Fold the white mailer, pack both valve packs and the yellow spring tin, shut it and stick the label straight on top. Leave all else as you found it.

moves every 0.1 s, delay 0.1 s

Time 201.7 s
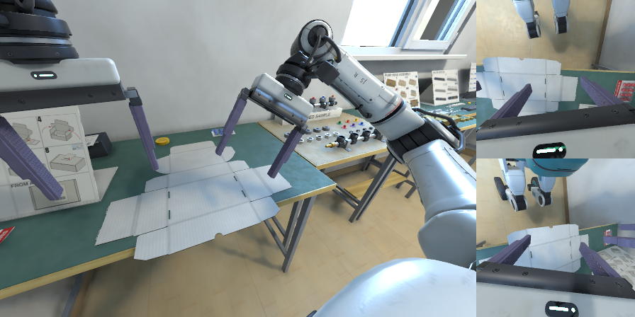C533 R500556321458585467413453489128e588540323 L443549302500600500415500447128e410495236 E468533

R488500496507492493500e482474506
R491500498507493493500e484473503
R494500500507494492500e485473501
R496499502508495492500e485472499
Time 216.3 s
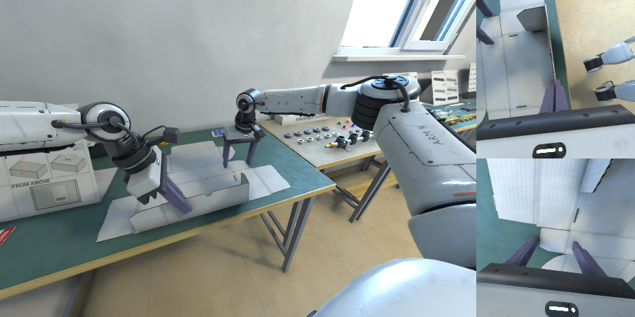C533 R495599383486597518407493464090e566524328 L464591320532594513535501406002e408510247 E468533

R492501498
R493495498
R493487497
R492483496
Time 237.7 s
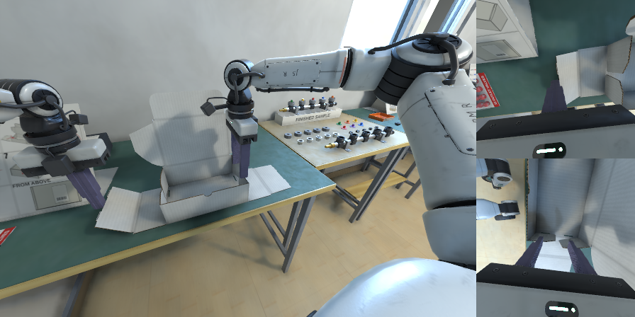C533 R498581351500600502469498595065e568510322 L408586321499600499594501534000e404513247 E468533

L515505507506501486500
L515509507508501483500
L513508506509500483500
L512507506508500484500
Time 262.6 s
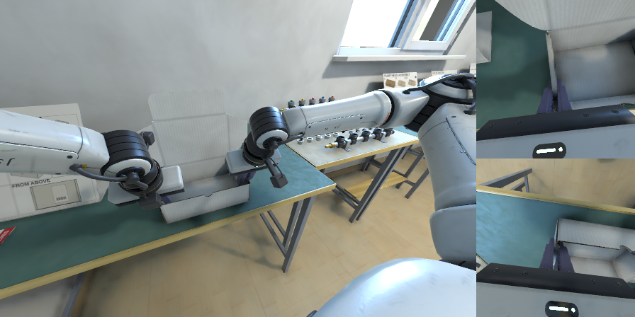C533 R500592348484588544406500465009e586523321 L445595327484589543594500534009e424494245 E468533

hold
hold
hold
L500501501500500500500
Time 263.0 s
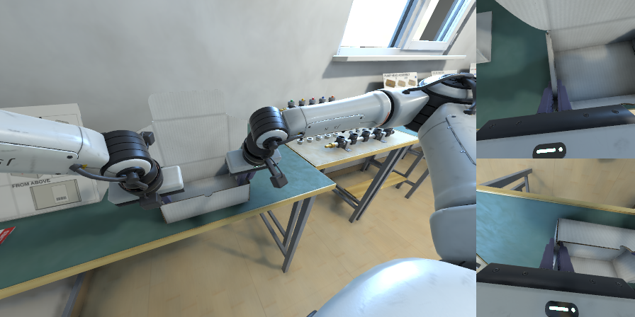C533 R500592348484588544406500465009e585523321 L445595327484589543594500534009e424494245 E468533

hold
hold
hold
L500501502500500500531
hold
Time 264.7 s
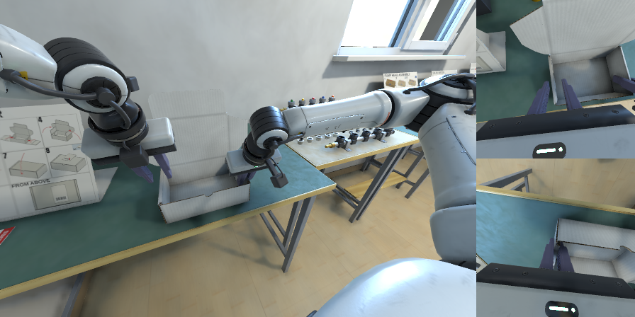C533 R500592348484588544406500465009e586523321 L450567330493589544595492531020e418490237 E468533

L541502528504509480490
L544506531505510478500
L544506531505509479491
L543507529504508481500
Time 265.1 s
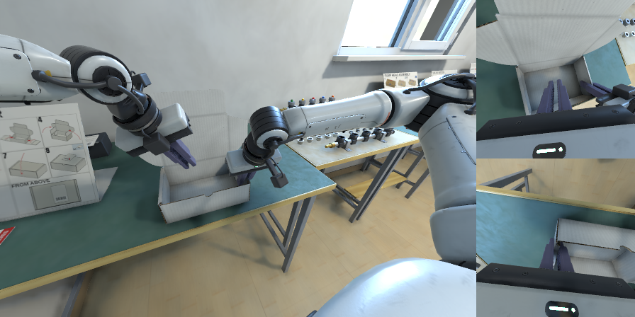C533 R500592348484588544406500465009e586523321 L469568343527584548591461517000e413504246 E468533

L542510528503506486500
L539514528502503492500
L537517527
L537518526501501499500
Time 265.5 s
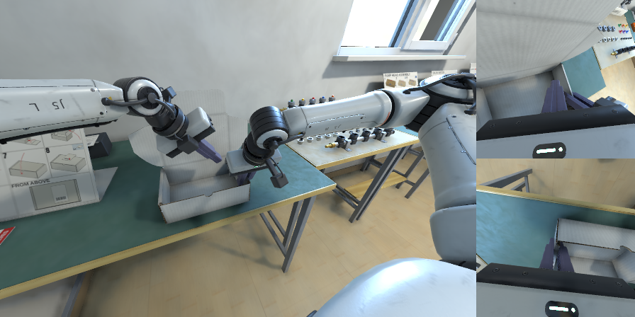C533 R500592348484588544406500465009e586523321 L486574355541578548585449511000e421516258 E468533

R501508501 L531518522
R501510501 L515517512
R501512501 L503516504501499500500
R501514501 L498518502
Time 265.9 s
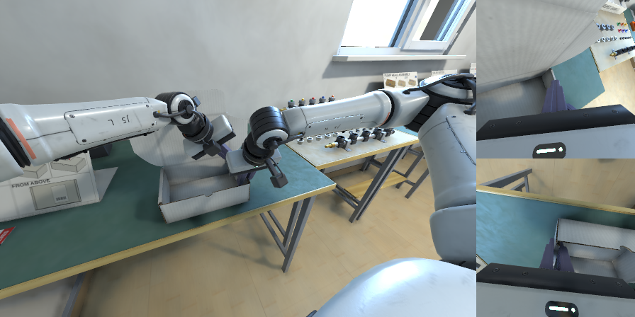C533 R500592348484588544406500465009e586523321 L495579361542576549584447510000e429522263 E468533

R500516500 L499525502e501505502
R500517500 L499529501
R500516500 L499531501
hold
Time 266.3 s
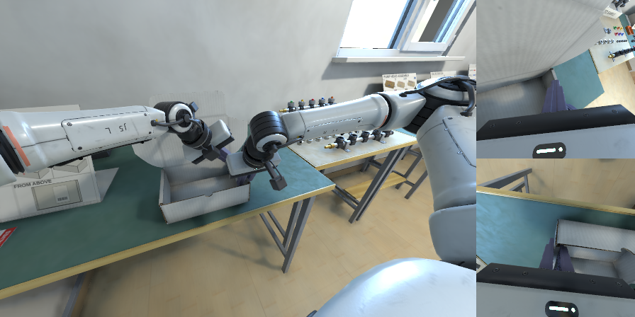C533 R500594349484588544406500466010e585524322 L494580361544574551583445509000e427523264 E468533

hold
L500529501
hold
hold
R500503503499500500500
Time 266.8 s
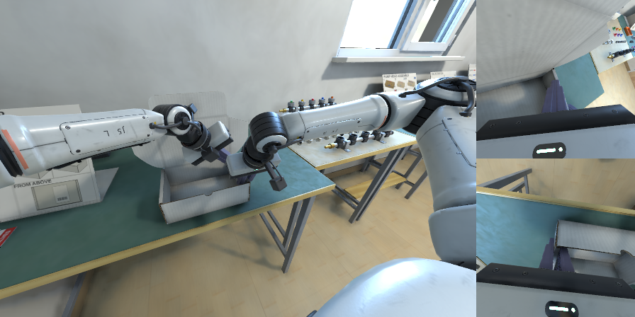C533 R500594349484588544406500465009e586524322 L494581361545574551583444508000e427523263 E468533

hold
hold
hold
hold
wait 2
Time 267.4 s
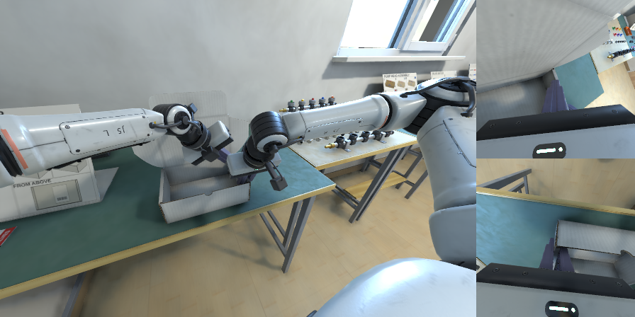C533 R500594348483588544406499466009e586524322 L494581361545574551582444508000e427523263 E468533

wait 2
R500503502500500500526 L500512500
L499496500497501505525
L495482498498501504500
R500501502499500499531 L489469496499500502540
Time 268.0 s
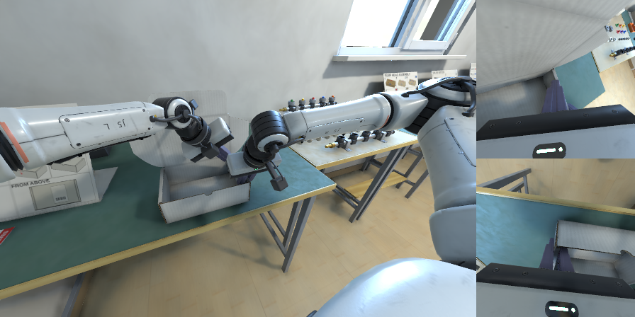C533 R500594348483589544406499466030e586524320 L493577360543577548584447509006e428520261 E468533

R501489497497499498500 L484465494500500501540
R502478494496499498505 L485469494500500501522
R502471494496500499500 L491482497
R503467494497501499505 L497495499
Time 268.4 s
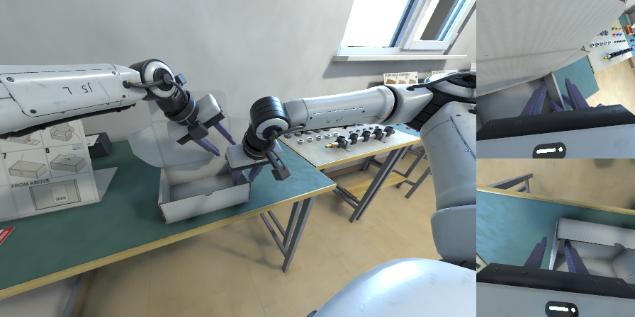C533 R501586346485591539406499465045e586521320 L488564358542577548585448509050e425514258 E468533

R503465495497501498500
R502466495497500498500
R501480496498500499500
R500495499
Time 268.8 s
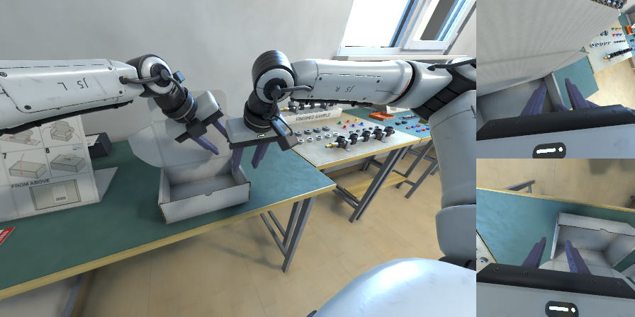C533 R502573344487593535406500466050e586517318 L488564358542577548585448509050e425514258 E468533

hold
R500501500
hold
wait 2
R501500500e501497498
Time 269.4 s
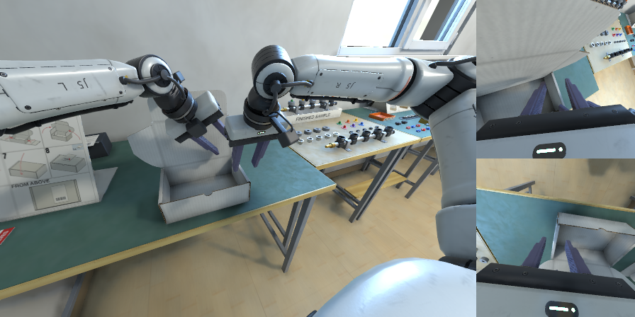C533 R502573344487593535406500466050e586517318 L488564358542577548585448509050e425514258 E468533

hold
hold
hold
R515498511496513506540 L479504487497504510540
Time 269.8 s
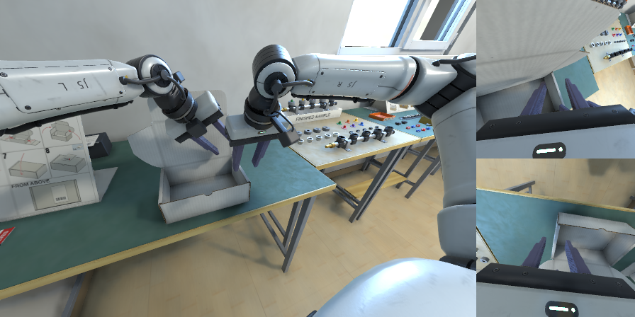C533 R502572344487593535406500466050e586516318 L488564358542577548585448509050e425514258 E468533

R529496522493527512540 L457507473494507521540
R528496521491534514540 L450507468492509524540
R519497515489536514540 L449507467490510524540
R513497512488537514529e509505495 L448507467489510523531
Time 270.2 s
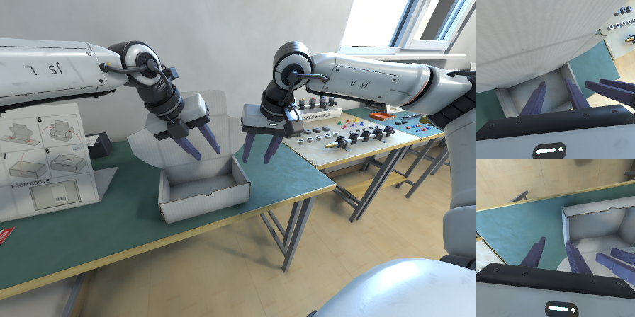C533 R512571351484594530402481507076e595523314 L470567347522590537597475502073e422508254 E468533

R512498510487538513500e506502496 L452506469489509521500
R512498509487538511500 L471504480492506514500
R513500510487538510500 L490502493
R514502511486538510500
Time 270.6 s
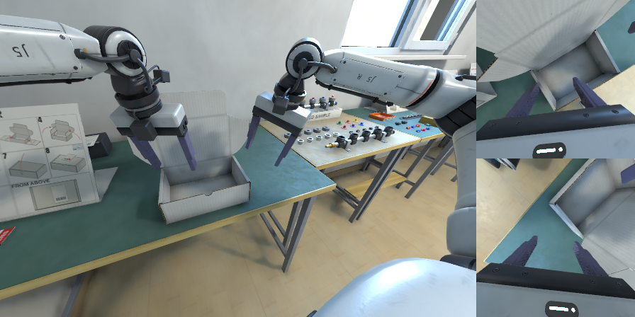C533 R518570356481596521428472564094e598524313 L454569336502597524600499493090e422505252 E468533

R515504511486538510500
R518508512486539508500
R521514515485538506500e505504497
R522523522485536505500
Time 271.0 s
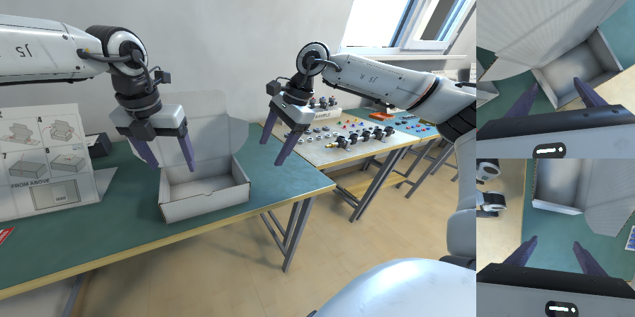C533 R525573361478597511481484597094e600527312 L454569336502597524600500493094e422505252 E468533

R521527526487532504500 L500500500
R513519518492519502500
hold
hold
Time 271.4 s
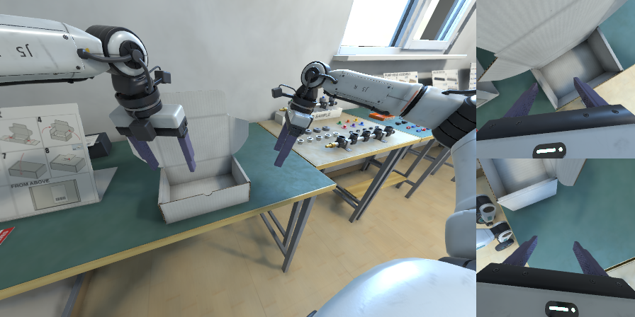C533 R532581369476597504519501598094e600529313 L454569336502597524600500493094e422505252 E468533

R500500500
R501500500 L500500500
R500495500500500500500e500495500 L500496500e502494499
R500488500e499487500 L500488500e502486499
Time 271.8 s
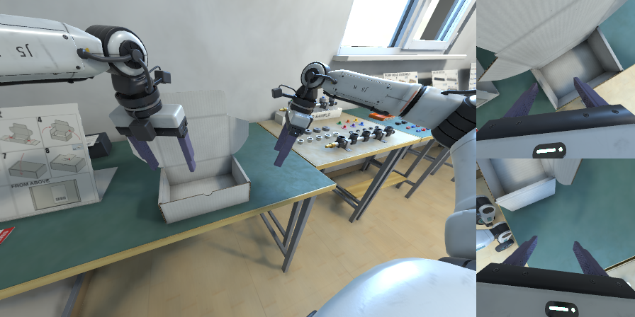C533 R532581369476597504519500598094e600528313 L454569336502597523600500493094e422504251 E468533

R500481500e499481500 L500480500e501481500
R500475500e499479501 L500475500e501479500
R500476500e499479501 L500477500e501479500
R500479500e499480500 L500479500e500480500
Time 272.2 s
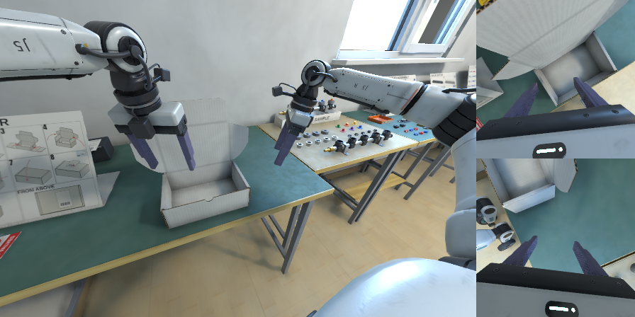C533 R532579370476597505519500598094e599527313 L454567336502597524600500493094e423503251 E468533

R500480500e500480500 L500480500e500481500
R500481500e500481500 L500481500e500481500
R500483500e500482500 L500482500e500481500
R500484500e500482500 L500483500e500482500
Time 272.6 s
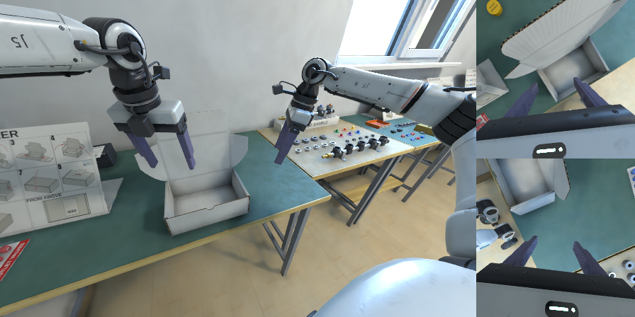C533 R532579370476597504519500598094e599527313 L454567336502597524600500493094e423503251 E468533

R500488500e501484500 L500488500e499484501
Re501490500 Le498490501
hold
hold
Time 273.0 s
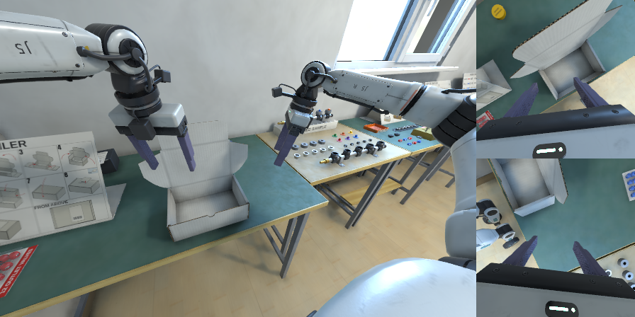C533 R532582370476597504519500598094e600529313 L454569336502597524600500493094e422504252 E468533

L500499500
hold
B500500499
B500500492
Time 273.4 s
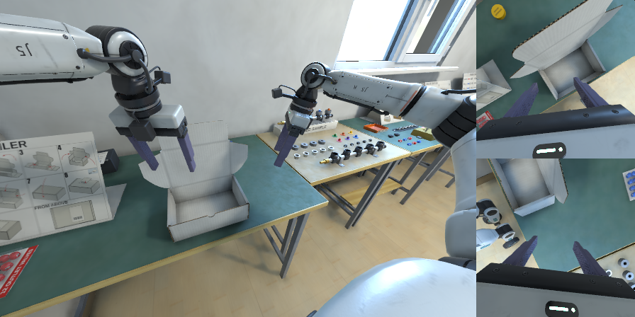C533 R532581370476597504519500598094e600529313 L454569336502597524600500493094e422504252 E468533

B500500480
R501500500 L501500500 B500500466
B500500454
R502500500 L502500501 B500500443
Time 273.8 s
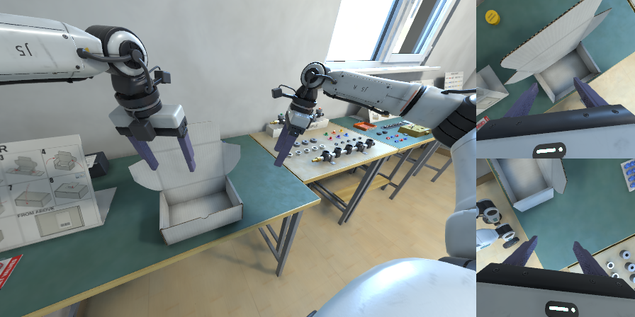C533 R533581370476597504519500598094e602529311 L454569336502597524600500493094e423504253 E468533

B500500436
B500500431
B500500428
R500499499 B500500427
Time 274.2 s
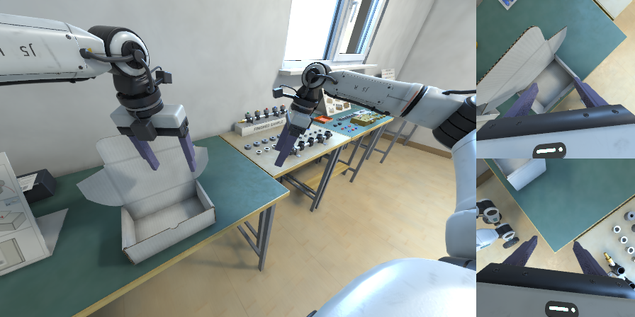C533 R533581370476597505519500598094e603529310 L454569336502597523600500493094e424504254 E468533

B500500430
R500500500 B500500435
B500500443
B500500453
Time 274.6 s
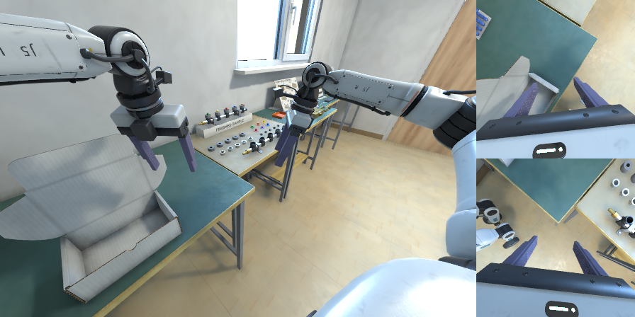C533 R533581369476597505519500598094e602529311 L454569336502597523600500493094e424504253 E468533

R499500500 B500500464
L499500499 B500500477
B500500490
R498500500 L498500500 B506500499
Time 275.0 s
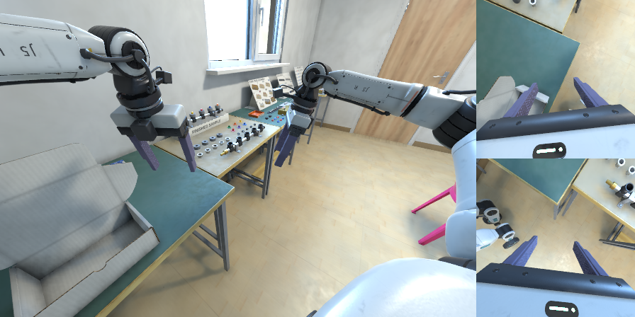C533 R533581369476597505519500598094e600529313 L454569336502597523600500493094e422504252 E468533

B518500501
B532500500
B544500500
B553500500
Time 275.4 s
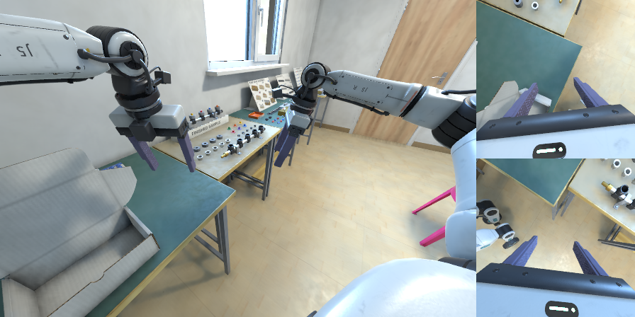C533 R532581370476597505519500598094e598529316 L454569336502597524600500493094e421504254 E468533

B558500500
B560500500
B559500500
B554500500
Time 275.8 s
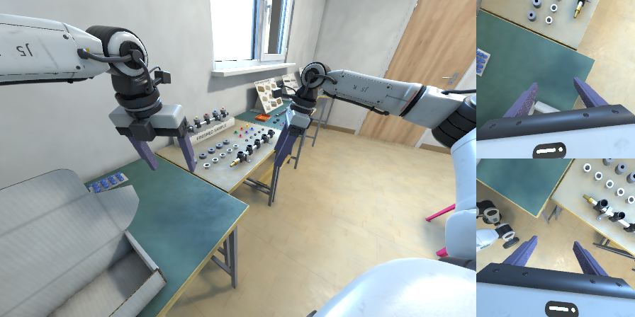C533 R532581369476597504519500598094e598529316 L454569336502597524600500493094e421504254 E468533

B546500500
B535500500
B522500500
B509500500
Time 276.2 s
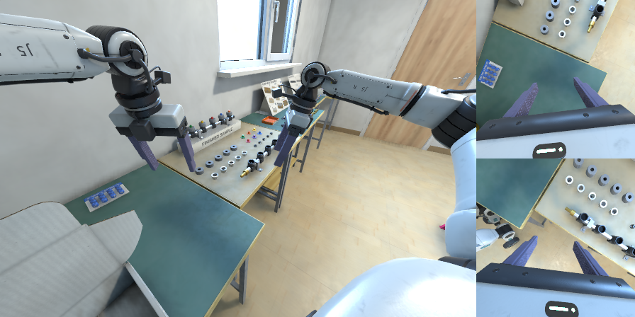C533 R532582369476597504519500598094e600529313 L454569336502597523600500493094e422504252 E468533

B501500504
B499500512
B500500521
R498500501 L498500500 B500500530
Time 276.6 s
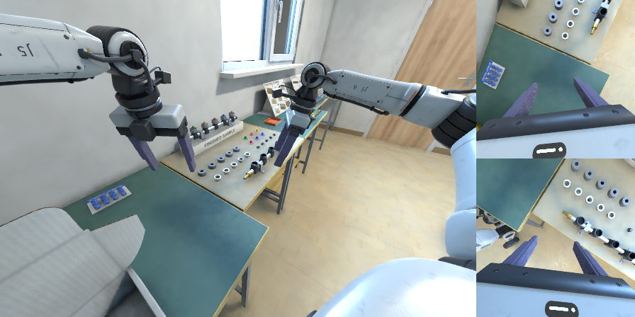C533 R532581370476597504519500598094e598529314 L454569336502597524600500493094e422504251 E468533

B500500539
B501500547
B501500554
L499501500 B500500560
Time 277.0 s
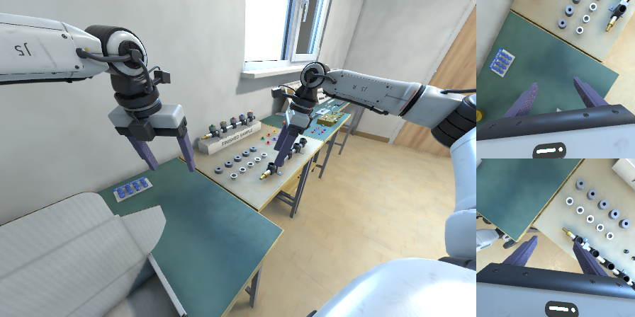C533 R532581370476597504519500598094e597529315 L454569336502597524600500493094e421504249 E468533

R499500500 B500500566
B500500571
R499500500 B500500575
B500500577
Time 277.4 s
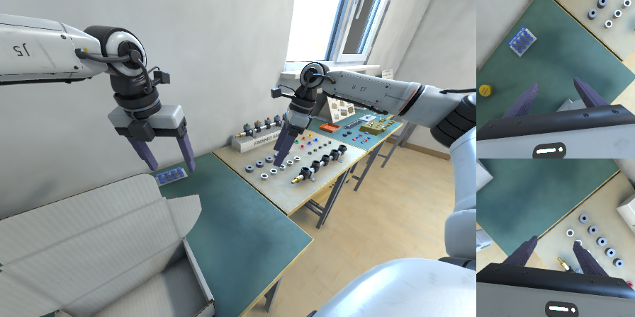C533 R532581370476597504519500598094e596528316 L453569336502597524600500493094e421504249 E468533

B500500578
B500500579
B500500579
B500500577
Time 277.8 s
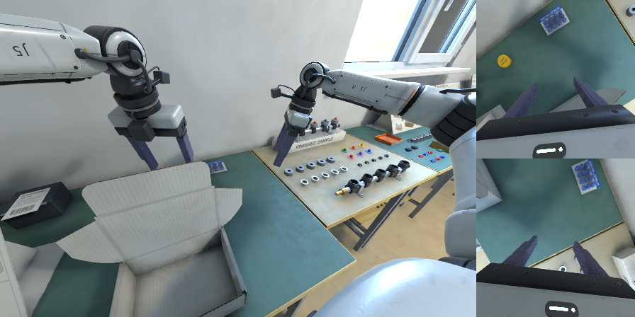C533 R532581370476597504519500598094e596528316 L453569336502597524600500493094e421504249 E468533

B500500574
B500500570
B500500565
B500500560
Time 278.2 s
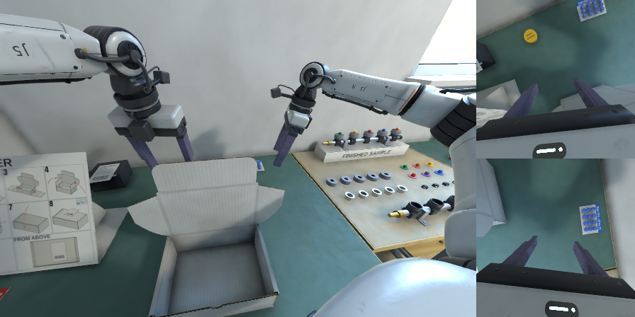C533 R532581370476597504519500598094e597528316 L454569336502597524600500493094e421504249 E468533

B500500554
B500500546
R501500500 B500500538
B500500530
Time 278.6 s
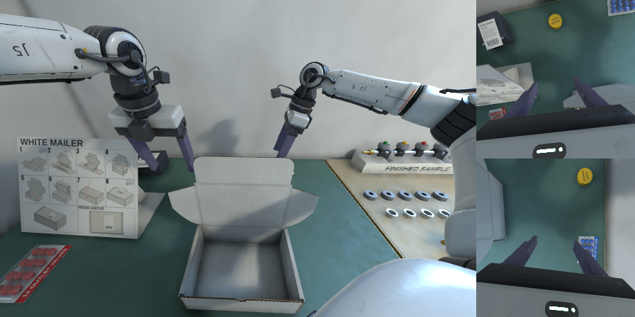C533 R532581370476597504519500598094e598528315 L454569336502597524600500493094e421504250 E468533

R501500500 L501500500 B500500521
R501500500 B500500512
R502500500 L502500501
hold
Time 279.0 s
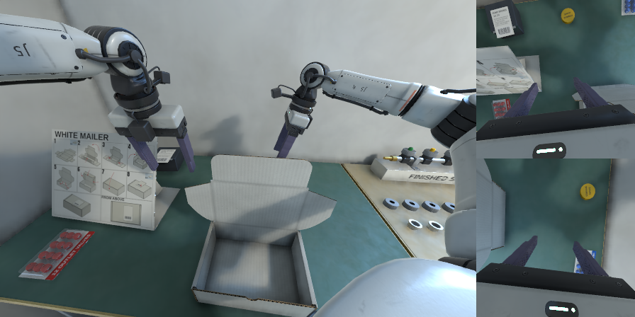C533 R532581370476597504519500598094e600529313 L454569336502597524600500493094e422504251 E468533

L500500500
hold
hold
hold
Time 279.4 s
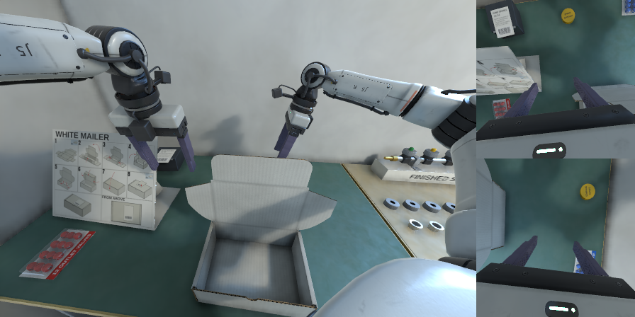C533 R532581370476597504519500598094e600529313 L454569336502597524600500493094e422504252 E468533

R515508515 L479506499
R530517531 L458511497501500500500
R535520536 L451515495
R534519536 L453517492501500500500
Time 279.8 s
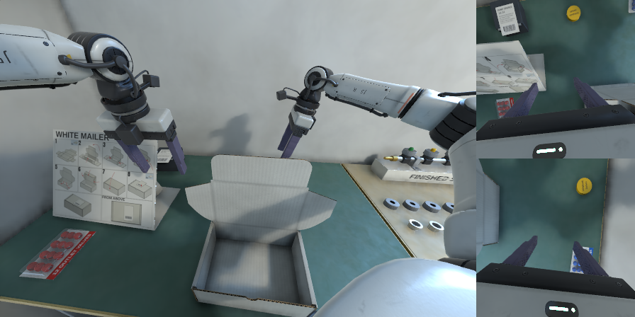C533 R541586378476597504519501598094e599531314 L442572335502597525600500493094e413506248 E468533

R535519536 L455519489502500501500
R535519535501499499500 L457520486502500501500
R532518533 L460519485502500501500
R529517532 L463518485
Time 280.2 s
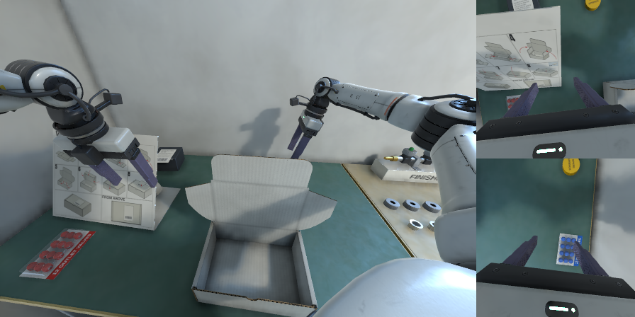C533 R556594394476597504518501598094e592533320 L422581330501596527600501493094e399509239 E468533

R523525525 L463518484e479506480
R514539515 L460519483500499500500e480506479
R507534508 L458517481
R502515504 L457516480499500500500
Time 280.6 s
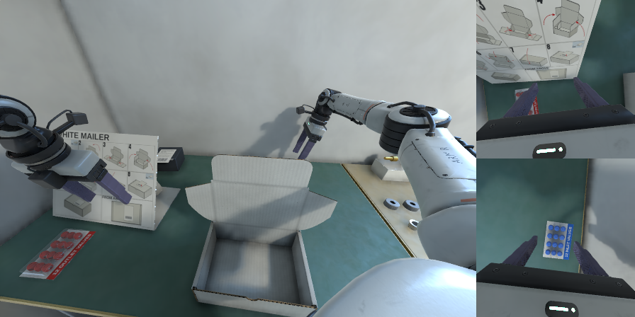C533 R565608402476597504518501598094e583539325 L405589323501596528600501494094e389513229 E468533

L456515480
R500499500 L456514480498499500500
L456514480497499499500
L456514480
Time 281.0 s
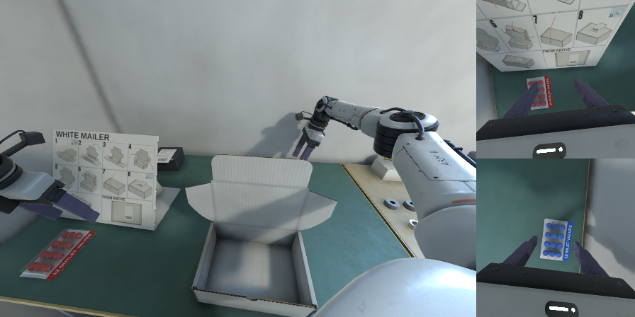C533 R565609403476597504518500598094e583539325 L386595314501596526600501494094e382519221 E468533

L466523484498500500500
L480536491e496513500
L492533497e498511503
L498515500
